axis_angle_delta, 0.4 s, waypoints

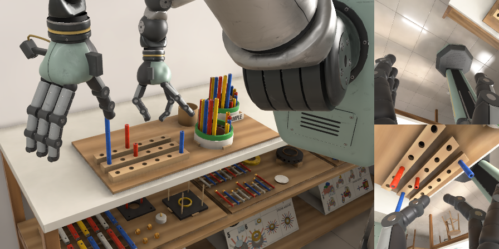R 516 -111 148, -19 23 -95, -90 -43 8, 22, tips 0 -21 145, 23 98 133, 0 19 147, -23 102 129. L 389 291 323, 0 0 -100, 0 -100 0, 126, tips 0 76 145, 23 -74 147, 0 -74 147, -23 -74 147. Base. Camera -40 701 633, 43 -78 -46, -86 -51 5

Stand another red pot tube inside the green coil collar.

right position: 3.2 4.4 -6.2; rotation: 0.31 -0.01 0.95 4.1; gripper: 2.3; thumb: 0.0 -0.1 0.0; index: 0.0 0.5 -0.5; middle: 0.0 0.0 0.0; ring: 0.0 0.0 0.0
left position: 0.0 0.1 0.0
base: 0.0 0.0 0.0
